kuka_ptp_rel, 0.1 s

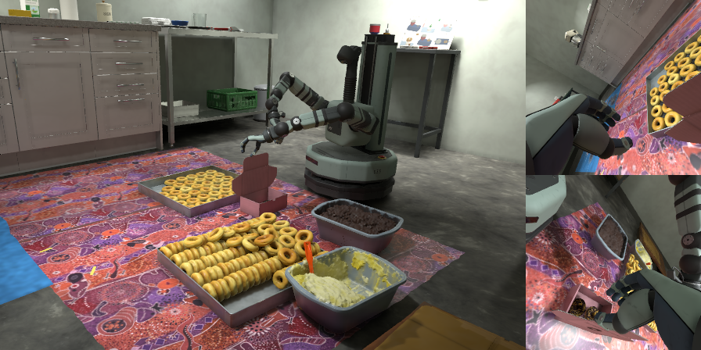R joints 131 18 51 95 18 -36 -87, 480 11 332, 11 -3 -99, -9 99 -4, 29, tips 13 19 104, 18 60 105, 3 61 105, -10 61 102. L joints 115 34 46 71 6 -11 -70, 713 185 330, 38 -14 -91, -74 55 -40, 29, tips 13 -18 104, 18 -60 106, 3 -60 105, -10 -61 102. Torso joints 17. Base. Camera 1368 1926 834, -37 -87 -31, -92 38 4

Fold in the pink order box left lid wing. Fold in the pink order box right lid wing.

R: PTP_REL {A1 -1.72, A2 -1.22, A3 -1.49, A4 -1.42, A5 -1.39, A6 -1.36, A7 -3.51}
R: GRIP(29.7)
L: PTP_REL {A1 -3.55, A2 -3.33, A3 0.18, A4 -5.17, A5 -2.98, A6 -2.16, A7 -1.72}
L: GRIP(29.6)
